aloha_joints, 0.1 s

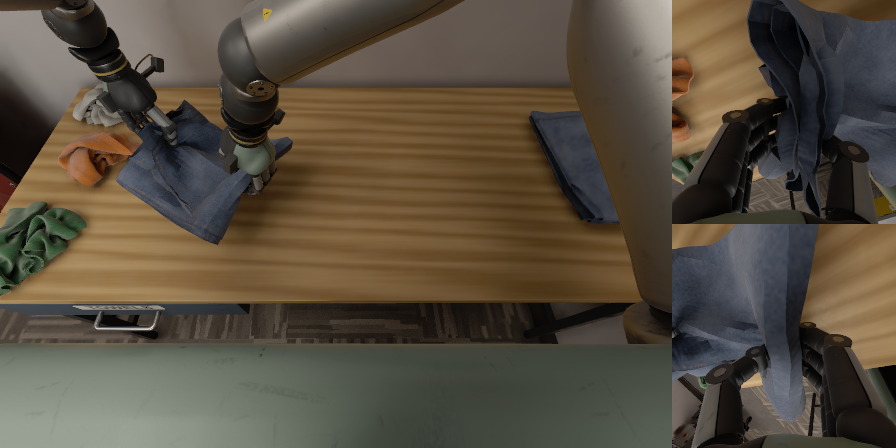R joints 119 -11 -124 91 -35 15 -45, 504 184 946, 15 28 -95, -43 -84 -32, 10, tips 0 -17 142, 23 7 145, 0 11 146, -23 9 145. L joints 119 36 -145 74 -59 38 -172, 612 382 951, -5 -9 -99, -46 -88 11, 15, tips 0 26 144, 23 -3 146, 0 -7 146, -23 -3 146. Torso joints 719. Base. Head 0 60. Camera 123 3 1428, 49 0 -87, 0 -100 0
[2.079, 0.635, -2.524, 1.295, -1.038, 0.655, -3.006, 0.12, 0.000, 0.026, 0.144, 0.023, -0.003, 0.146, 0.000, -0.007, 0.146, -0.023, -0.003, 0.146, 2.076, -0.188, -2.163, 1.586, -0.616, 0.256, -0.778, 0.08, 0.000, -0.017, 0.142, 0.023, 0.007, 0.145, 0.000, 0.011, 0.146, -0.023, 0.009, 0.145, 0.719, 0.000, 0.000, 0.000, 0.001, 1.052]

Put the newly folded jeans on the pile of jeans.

[2.079, 0.631, -2.524, 1.293, -1.041, 0.657, -3.006, 0.00, 0.000, -0.005, 0.130, 0.023, 0.013, 0.137, 0.000, 0.011, 0.137, -0.023, 0.013, 0.137, 2.077, -0.183, -2.163, 1.590, -0.615, 0.257, -0.780, 0.00, 0.000, 0.009, 0.129, 0.023, -0.007, 0.138, 0.000, -0.007, 0.138, -0.023, -0.004, 0.139, 0.720, 0.001, -0.001, -0.005, 0.001, 1.052]
